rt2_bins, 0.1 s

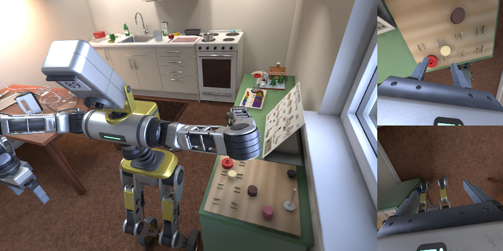R 373 -155 306, 0 0 -100, 0 -100 0, 110. L -117 438 164, 0 0 -100, 87 -49 0, 55. Base. Camera 574 515 831, -74 -32 -59, -32 94 -10

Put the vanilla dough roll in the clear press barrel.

0 128 128 128 128 128 128 0 132 125 114 128 128 127 128 128 128 128
